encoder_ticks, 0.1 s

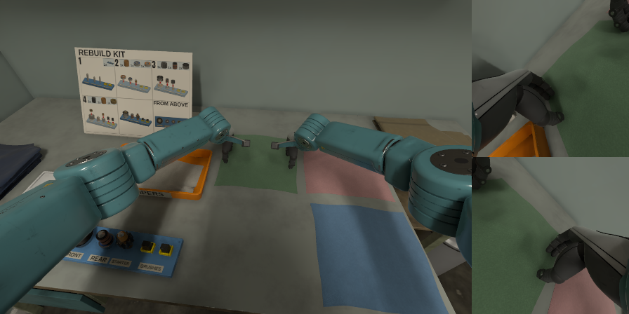R joints 86 7 -108 41 -115 41 -126, 700 -106 15, 0 0 -100, 100 1 0, 42, tips 15 18 124, 22 75 125, 4 75 125. L joints 74 6 -72 41 39 -52 43, 700 105 15, 0 1 -100, -100 0 0, 42, tips 15 -18 124, 21 -76 125, 4 -75 125. Torso joints 282. Base. Head 7 45. Camera 159 10 540, 71 9 -70, 12 -99 0
3031,2123,822,2514,741,2516,611,42,15,18,124,22,75,125,4,75,125,2895,2121,1224,2515,2489,1459,2536,42,15,-18,124,21,-76,125,4,-75,125,282,0,0,2048,2127,2556

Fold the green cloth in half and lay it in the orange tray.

3028,2119,823,2506,744,2513,606,42,15,18,124,21,75,125,4,75,125,2894,2117,1225,2507,2491,1463,2534,43,15,-18,124,21,-76,125,4,-75,126,282,0,0,2048,2128,2556
